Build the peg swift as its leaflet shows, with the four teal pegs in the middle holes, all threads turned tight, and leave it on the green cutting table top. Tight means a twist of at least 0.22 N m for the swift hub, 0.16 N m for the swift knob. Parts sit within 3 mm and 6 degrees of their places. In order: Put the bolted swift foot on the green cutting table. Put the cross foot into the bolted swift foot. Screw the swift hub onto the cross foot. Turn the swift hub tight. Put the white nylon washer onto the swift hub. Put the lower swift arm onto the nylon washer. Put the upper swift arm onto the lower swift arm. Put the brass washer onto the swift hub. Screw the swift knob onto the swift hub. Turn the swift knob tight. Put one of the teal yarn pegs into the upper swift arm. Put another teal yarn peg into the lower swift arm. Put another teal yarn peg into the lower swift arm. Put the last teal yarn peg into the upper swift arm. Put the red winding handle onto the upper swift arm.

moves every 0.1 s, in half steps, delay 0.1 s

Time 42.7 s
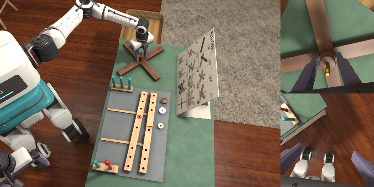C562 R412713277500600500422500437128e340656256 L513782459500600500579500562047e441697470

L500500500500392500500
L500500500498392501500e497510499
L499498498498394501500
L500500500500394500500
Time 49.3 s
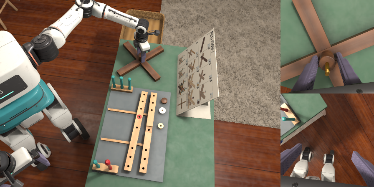C562 R412713277500600500422500437128e340656256 L513782459500600500546500411047e441695470

L500498500500392500500e500504500
L500498500500392500500
L500500500500392500500e502506499
L500500500500392500500
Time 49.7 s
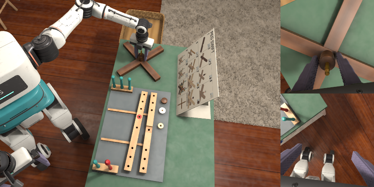C562 R412713277500600500422500437128e340657256 L513782459500600500596500473047e441696470

L500500500500392500500e497508499
L500500500500392500500
L500502500500392500500
L498502501501394502500
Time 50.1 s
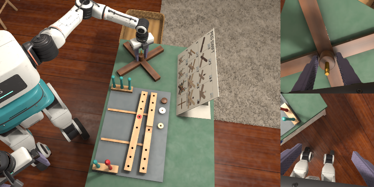C562 R412713277500600500422500437128e340656256 L513782459500600500584500553047e441697470

L500500500500394500500e500508500
L500498500500392500500
L500498500500392500500
L500500500500392500500e500504500
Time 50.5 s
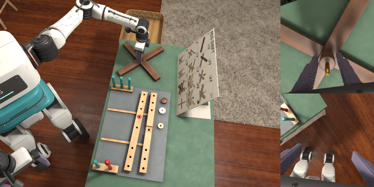C562 R412713277500600500422500437128e340657256 L513782459500600500518500598047e440698470

L500500500500392500500
L500500500498392501500e494510500
L500500500498394501500
L500500500500394500500
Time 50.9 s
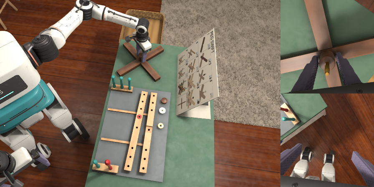C562 R412713277500600500422500437128e340657256 L513782459500600499440500580047e440699470

L500500500502392499500e500504500
L500500500500392500500
L500500500500392500500e496510499
L500500500500392500500
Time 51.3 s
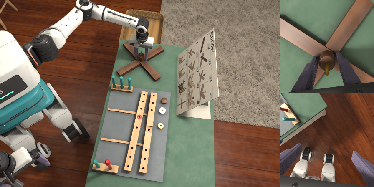C562 R412713277500600500422500437128e340656256 L513782459500600500400500509047e440700470

L499500498500394500500
L500500500500394500500e496510499
L500500500499392498500
L500500500500400500500
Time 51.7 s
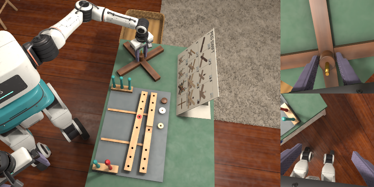C562 R412713277500600500422500437128e340656256 L513782459500600500425500433047e439702469

L500500500500438500500
L502500499
hold
L500500500500500500500
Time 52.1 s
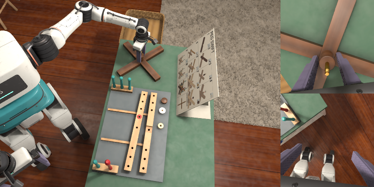C562 R412713277500600500422500437128e340656256 L513782459500600500456500410047e439702469

L500500500
L500500500500500500484
hold
hold
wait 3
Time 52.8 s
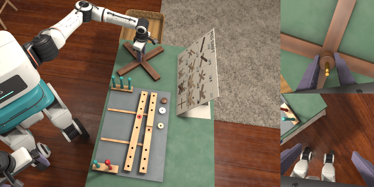C562 R412713277500600500422500437128e340656256 L513782459500600500456500410035e439702469

L500500500500508500500
L500500500500546500500e498502501
L500500500500588500500
L500500500500604500500
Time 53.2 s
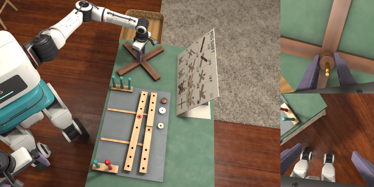C562 R412713277500600500422500437128e340657256 L513782459500600500443500418035e439702469

L500500500500606500500e500496500
L500500500500608500500
L500500500500608500500
L500500500500608500500
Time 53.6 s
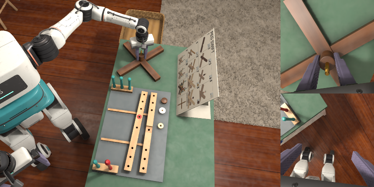C562 R412713277500600500422500437128e340656256 L513782459500600500401500485035e439701470

L500500500500608500500e500498500
L500500500500608500500
L500500500500608500500
L500500500500608500500
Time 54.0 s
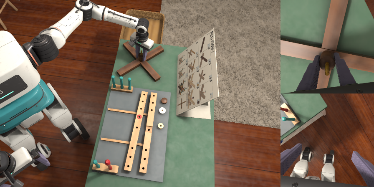C562 R412713277500600500422500437128e340656256 L513782459500600499422500563035e440699470

L500502500500608500500e500498500
L500502500500608500500
L500502500500606500500
L500502500500606500500e500498500
